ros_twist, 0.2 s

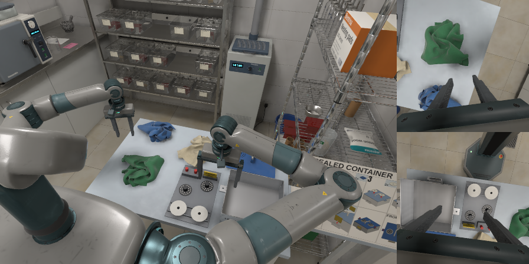R 468 -231 192, 0 0 -100, 0 100 0, 128. L 650 278 139, 0 0 -100, -41 91 0, 60. Base. Camera -52 -285 912, 71 19 -68, 27 -96 2

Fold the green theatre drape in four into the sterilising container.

right_twist: {linear: {x: 0.000, y: 0.000, z: 0.000}, angular: {x: 0.00, y: 0.00, z: 0.00}}
right_gripper: {position: 0.128}
left_twist: {linear: {x: -0.067, y: 0.006, z: -0.099}, angular: {x: 0.01, y: 0.00, z: 0.63}}
left_gripper: {position: 0.060}
cmd_vel: {linear: {x: 0.000, y: 0.000}, angular: {z: 0.00}}
